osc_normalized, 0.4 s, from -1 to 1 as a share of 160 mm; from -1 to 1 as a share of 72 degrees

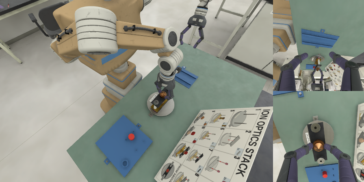R 421 -120 117, 2 3 -100, 95 -30 1, 28, tips 0 -23 146, 0 22 146. L 388 232 171, 7 -50 -86, 99 15 0, 60, tips 0 39 146, 0 -38 146. Base. Camera 519 -442 663, -34 41 -85, 81 58 -5

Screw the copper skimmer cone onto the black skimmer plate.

[-0.001, -0.003, -0.002, 0.000, 0.000, 0.000, 0.78, 0.000, 0.000, 0.000, 0.000, 0.000, 0.000, 0.000, -0.003, 0.001, 0.000, 0.000, 0.000, 0.04, 0.000, 0.000, 0.000, 0.000, 0.000, 0.000, 0.000, 0.000, 0.000]
